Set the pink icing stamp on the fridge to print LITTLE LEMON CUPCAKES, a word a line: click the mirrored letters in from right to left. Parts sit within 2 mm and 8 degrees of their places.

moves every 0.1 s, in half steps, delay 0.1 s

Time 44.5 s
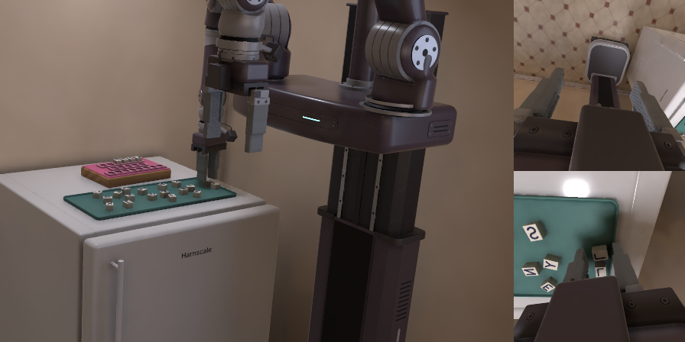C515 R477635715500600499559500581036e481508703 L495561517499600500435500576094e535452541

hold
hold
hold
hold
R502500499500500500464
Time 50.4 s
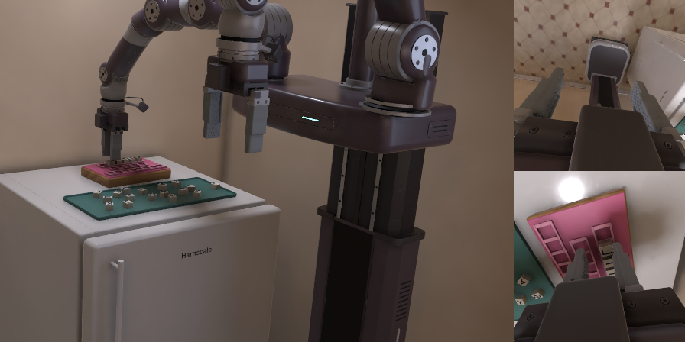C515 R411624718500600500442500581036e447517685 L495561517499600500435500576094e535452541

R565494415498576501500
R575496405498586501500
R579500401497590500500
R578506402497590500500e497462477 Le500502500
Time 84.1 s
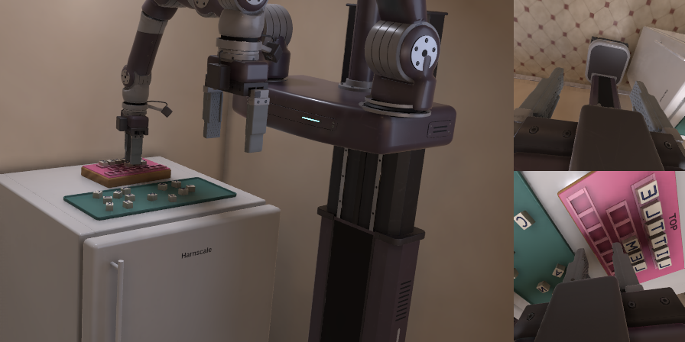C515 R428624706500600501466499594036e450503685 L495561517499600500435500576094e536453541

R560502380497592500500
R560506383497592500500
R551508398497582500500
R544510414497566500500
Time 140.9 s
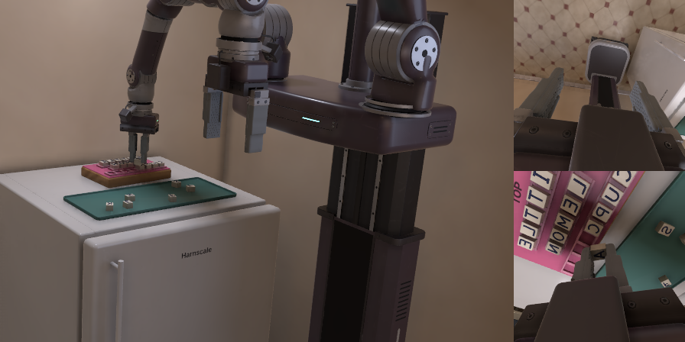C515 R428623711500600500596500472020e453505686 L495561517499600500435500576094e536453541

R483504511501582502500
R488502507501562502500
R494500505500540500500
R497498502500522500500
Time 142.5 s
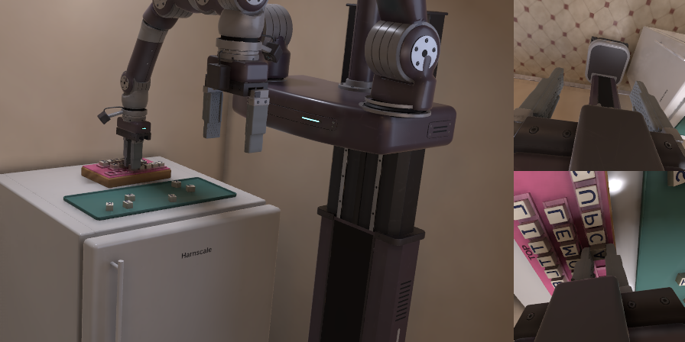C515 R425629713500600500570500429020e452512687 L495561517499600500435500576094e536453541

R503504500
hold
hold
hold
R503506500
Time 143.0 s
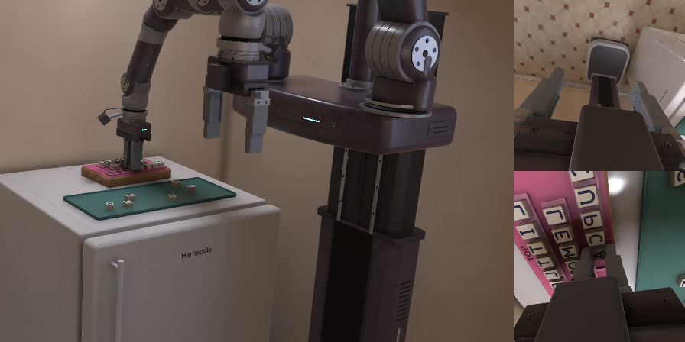C515 R425629713500600500570500429020e452513687 L495561517499600500435500576094e536453541

R503510500
R503514500
R503516500
hold
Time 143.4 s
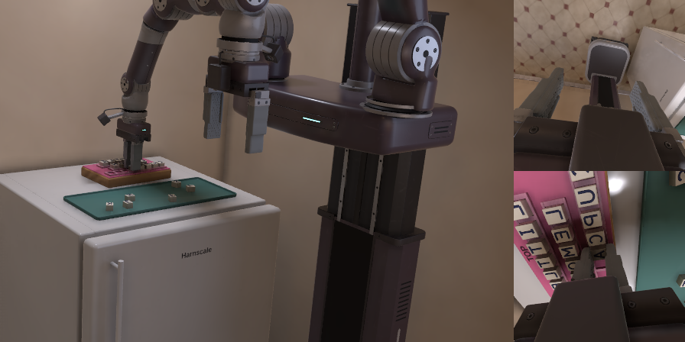C515 R425629713500600500570500429020e452513687 L495561517499600500435500576094e536453542

R503516500
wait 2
R503510500
R503506500
R503504500
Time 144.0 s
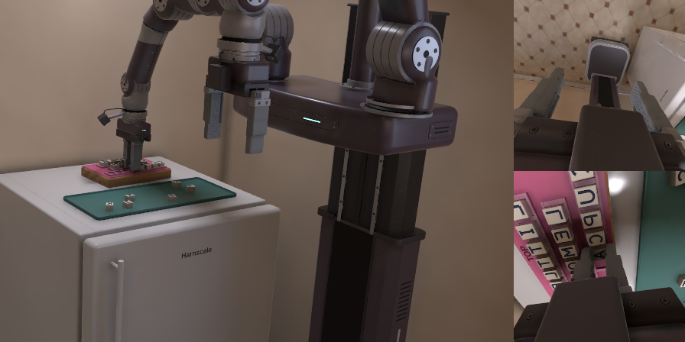C515 R425629713500600500570500429020e452513687 L495561517499600500435500576094e536453542

R503500500500502500510
R503500500501502502508
R503500500501500502500
hold
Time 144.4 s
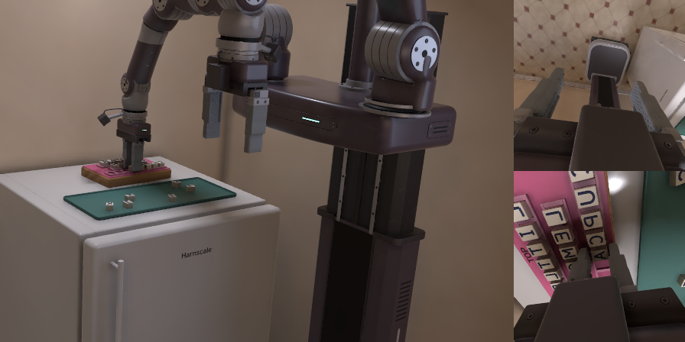C515 R425630714500600500570500429028e452513687 L494561517499600500435500576094e536453542

R503494498
R503480498
R502468496500500500508
R500470487500504500500
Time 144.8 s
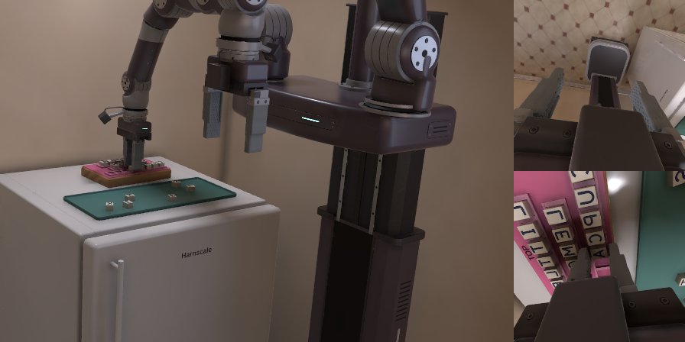C515 R425626713500600500570500428036e452510687 L495561517499600500435500576094e536453541

R499482470500508500500
R499490442500514500500
R498492414500522500500
R497494390498528501500
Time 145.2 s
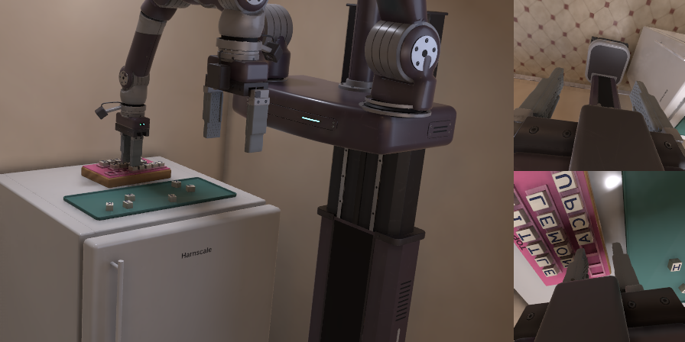C515 R425624702500600500563500422036e449504681 L495561517499600500435500576094e536453542

R497498377498530501500
R496500370497532500500
R498500369497534500500
R498502369498534501500
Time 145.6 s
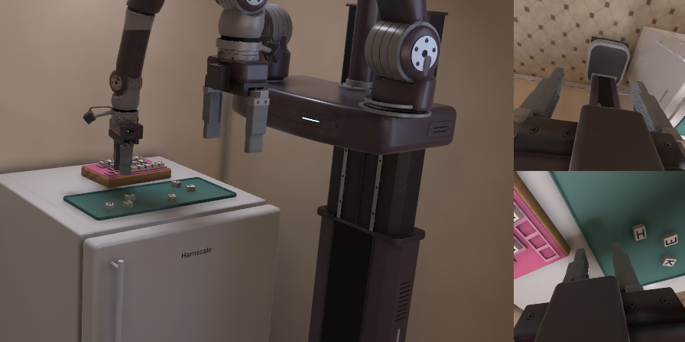C515 R424624676500600500543500410036e443499666 L495561517499600500435500576094e536453542

R497504372498532501500
R497506387498528501500
R499510406499524498500
R500508436499516498500
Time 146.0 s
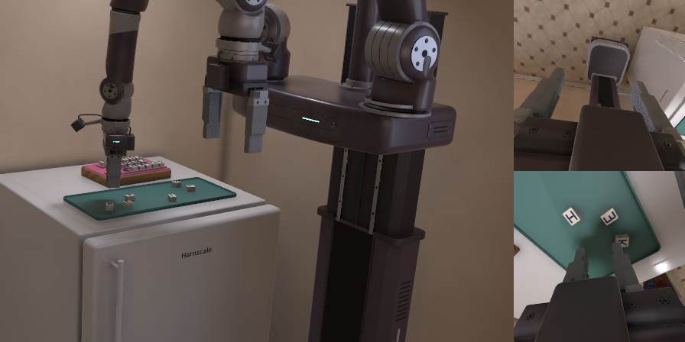C515 R423625653500600500524500403036e437499650 L494561517499600500435500576094e536453542

R500506462498510501500
R501502482
hold
hold
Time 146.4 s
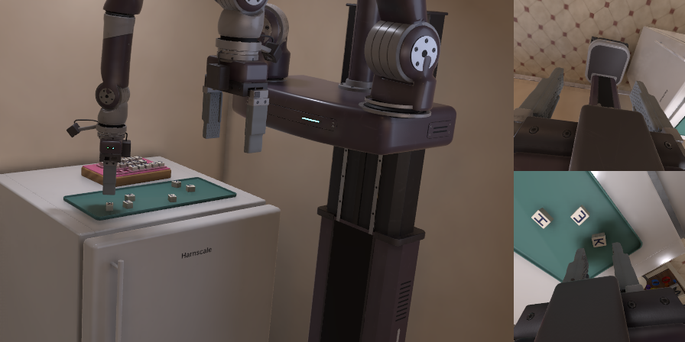C515 R423626648500600500519500402036e436500646 L494561517499600500435500576094e536453542

hold
R503512500
R501528502
R501536502
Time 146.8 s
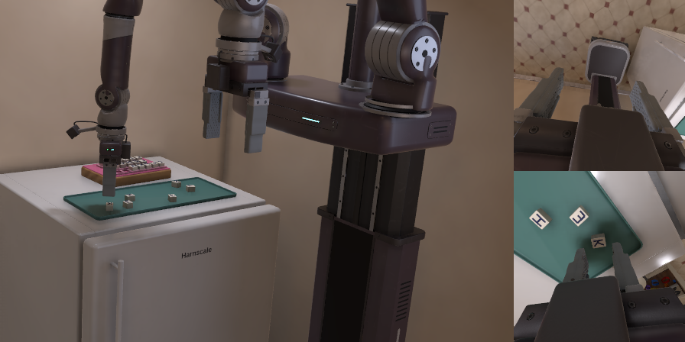C515 R423629648500600500519500402036e435503646 L495561517499600500435500576094e536453542

R503534500500500500500e484534502 Le502500499
R503526500
R504516499
R502506499
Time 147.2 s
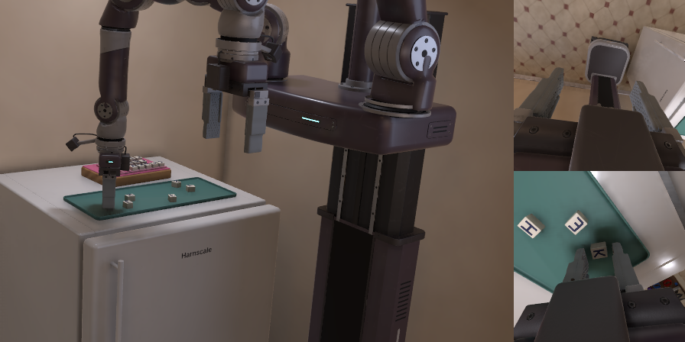C515 R423635648500600500519500402036e433508646 L494561517499600500435500576094e536453542

hold
hold
hold
R503498500500500500464
hold
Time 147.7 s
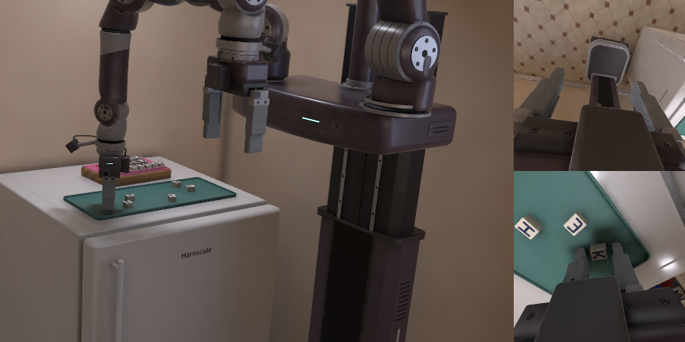C515 R423636648500600500519500402036e433509646 L495561517499600500435500576094e536453542

hold
hold
R503494500
R503476500
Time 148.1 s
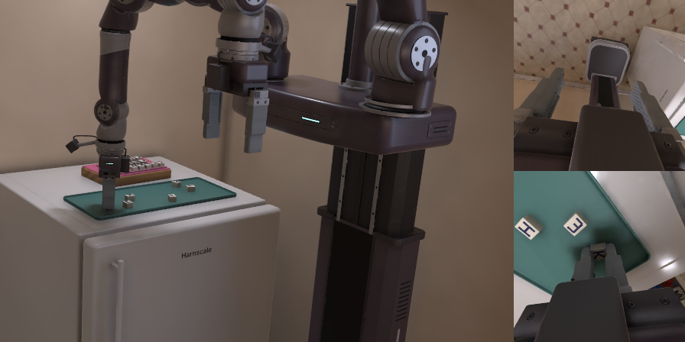C515 R423635648500600500519500402020e433509646 L494561517499600500435500576094e536453542

R501458502
R502448512500498500500
R504452527500494500500
R502462554500486500500
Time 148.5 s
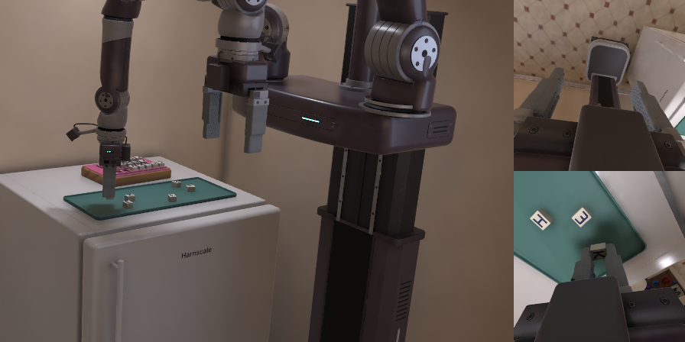C515 R423626651500600500521500402020e435500648 L495561517499600500435500576094e536453542

R500474580500478500500
R498486604502472499500
R498492617502468499500
R499496621502468499500
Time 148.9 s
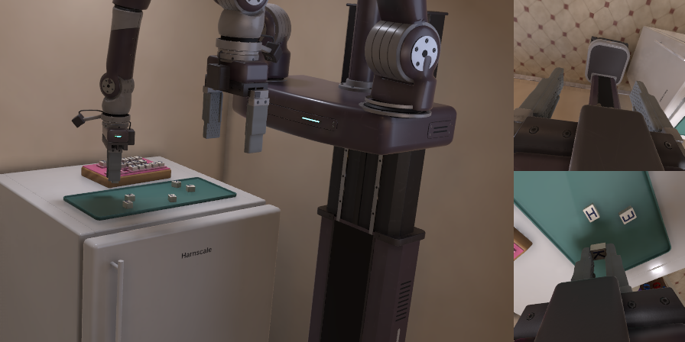C515 R422623670500600499539499408020e440498663 L494561517499600500435500576094e536453542

R499498621503468500500
R500500622503466500500
R501500620503466500500
R501502604502472499500
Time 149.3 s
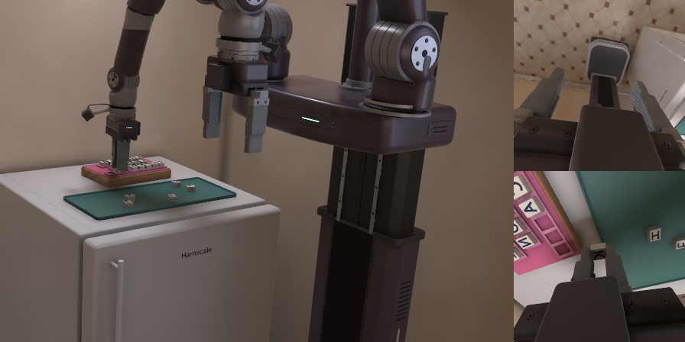C515 R421623695500600499560499420020e446503677 L495561517499600500435500576094e536453541

R499504585502478499500
R501504558503484500500
R500500536501490502500
R502500516501494502500
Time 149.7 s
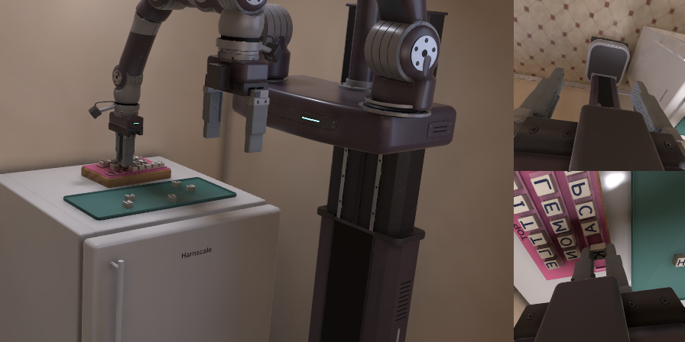C515 R421624709500600499569500428020e449507684 L495561517499600500435500576094e536453541

hold
hold
hold
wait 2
R500498497
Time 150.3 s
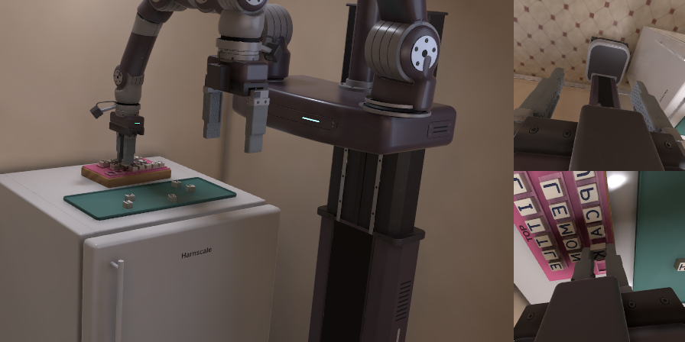C515 R421624709500600500570500429020e449508684 L495561517499600500435500576094e536453542

hold
hold
hold
R503506500
R503514500
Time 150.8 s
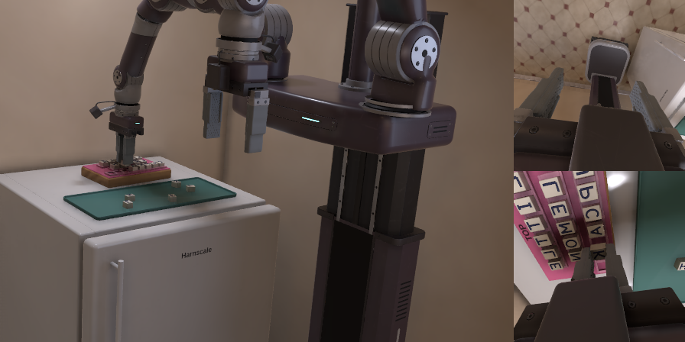C515 R421624709500600500570500429020e449508684 L495561517499600500435500576094e536453541

R503516500
R503512500
R503510500
R503508498
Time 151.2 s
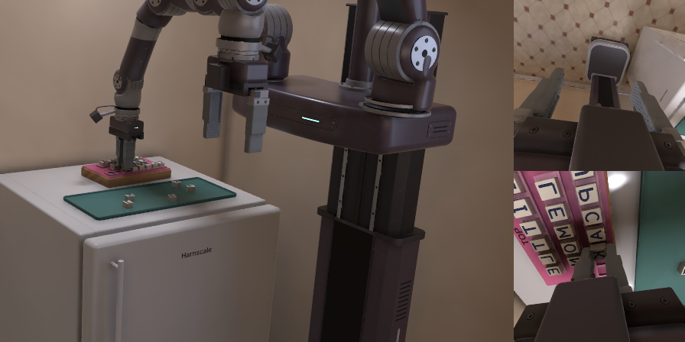C515 R421628709500600500570500429020e449511684 L495561517499600500435500576094e536453541

R502506499
R502504499
hold
hold
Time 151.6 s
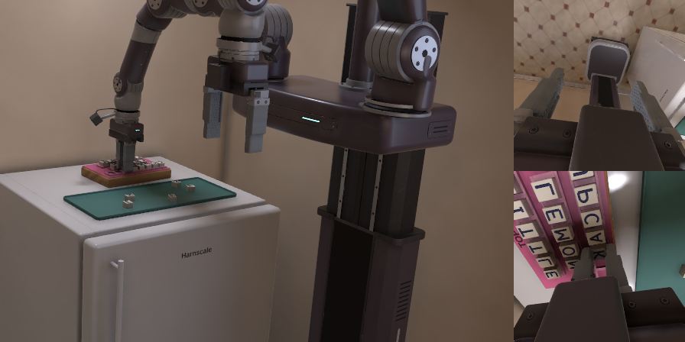C515 R421629709500600500570500429020e449512684 L495561517499600500435500576094e536453541

R502506499
R502510499
R502512499
R502514499
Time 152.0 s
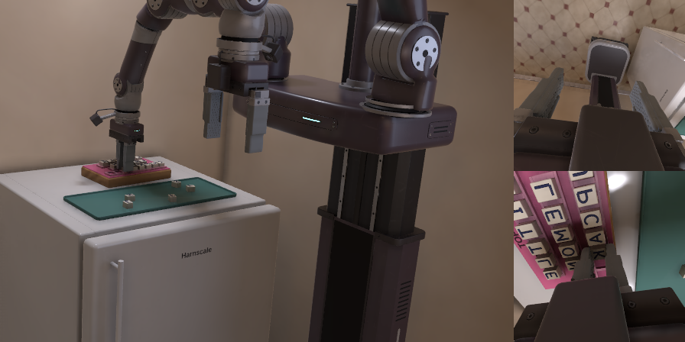C515 R421629709500600500570500429020e448513685 L495561517499600500435500576094e536453542

R502516499
hold
hold
R502510499
R502506499
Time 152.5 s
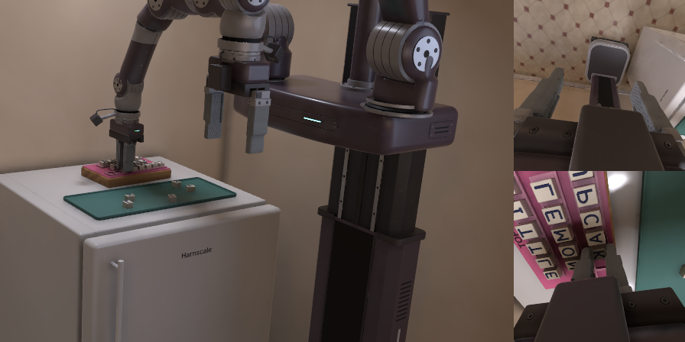C515 R421629709500600500570500429020e448513685 L495561517499600500435500576094e536453542

R502504499
R502500499500500500510
R502500499500500500508
hold
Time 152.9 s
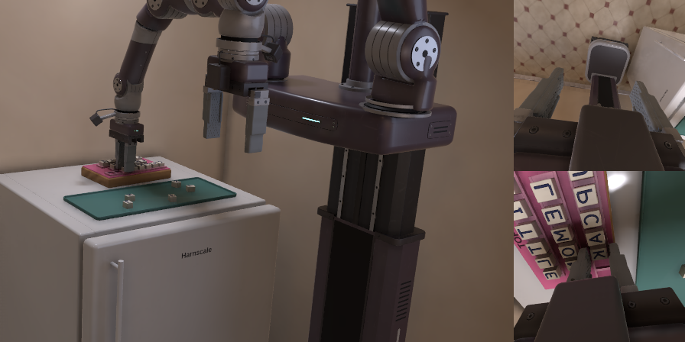C515 R421630709500600500570500428028e448513685 L494561517499600500435500576094e536453542

hold
R503494500
R503480500
R503468498500500500508
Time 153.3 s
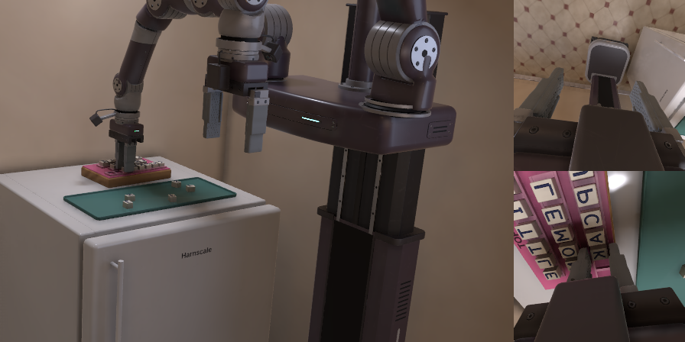C515 R421628709500600500570500429028e449512684 L495561517499600500435500576094e536453541

R506470485
R509482467500502500500
R515490439
R521494411500502500500
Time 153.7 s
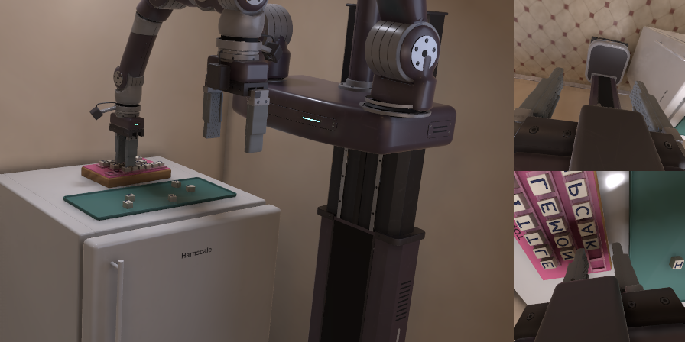C515 R422624703500600500569500428036e448505681 L495561517499600500435500576094e536453541

R527496386e475464453 Le500502500
R531498373500502500500
R534500366
R535504367497504500500
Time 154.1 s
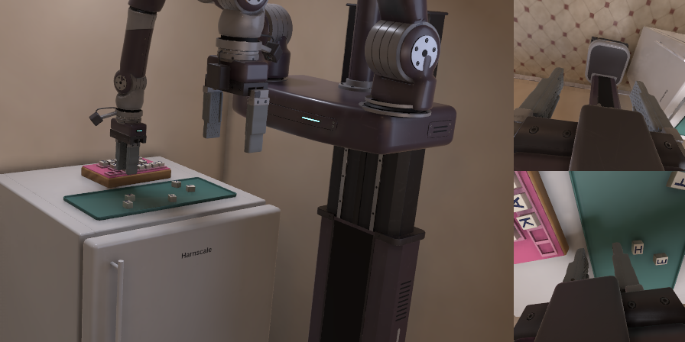C515 R428624678500600501568501427036e443498669 L495561517499600500435500576094e536453542

R532508383
R526510405
R517510435500502500500e478508456 Le500502500
R510506458
